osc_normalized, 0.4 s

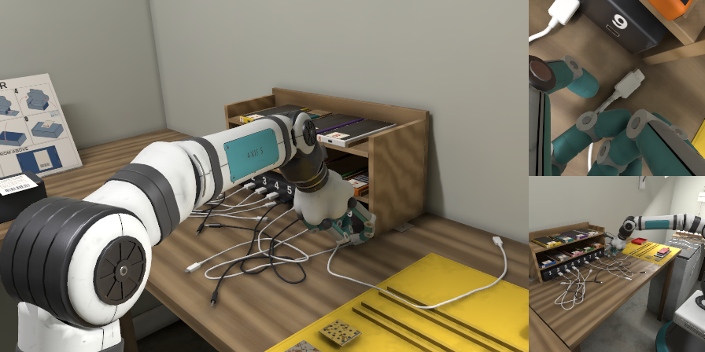R 621 293 31, 50 12 -86, -5 -99 -16, 42, tips 0 -37 138, -21 7 90, 21 29 146, 14 0 115, 11 -10 115. Base. Camera 103 -381 459, 45 83 -34, 86 -50 -7

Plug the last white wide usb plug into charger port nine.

[-0.038, -0.022, 0.012, -0.034, -0.036, 0.019, 0.43, 0.000, 0.000, 0.000, 0.000, 0.000, 0.000, 0.000, 0.000, 0.000, 0.000, 0.000, 0.000, 0.000, 0.000, 0.000, 0.000, 0.000, 0.000]
